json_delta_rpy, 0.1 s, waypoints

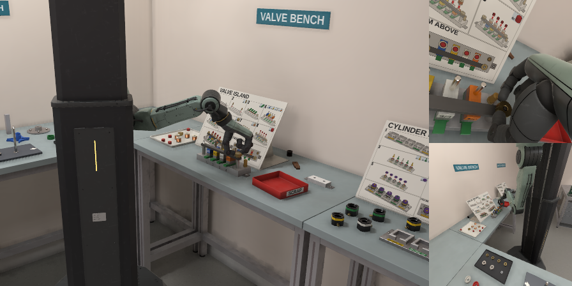R -53 -538 78, 0 0 -100, 9 -100 0, 9, tips 22 36 129, 27 74 131, 8 54 76, -14 51 68. Base. Camera -1639 -72 666, 93 -22 -31, -22 -98 3

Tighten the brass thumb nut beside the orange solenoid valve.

{"arm": {"position": {"x": -6.4, "y": -0.6, "z": 0.0}, "rotation": {"roll": -0.1, "pitch": 0.2, "yaw": 0.1}, "grip": 0.07, "thumb": {"thumb_x": -0.2, "thumb_y": -1.0, "thumb_z": 0.0}, "index": {"index_x": 0.7, "index_y": 0.1, "index_z": 0.0}, "middle": {"middle_x": 0.0, "middle_y": -0.9, "middle_z": 0.5}, "ring": {"ring_x": 0.1, "ring_y": -0.8, "ring_z": 0.5}}, "base": {"forward": -0.2, "left": 0.0, "turn_left": 0.0}}
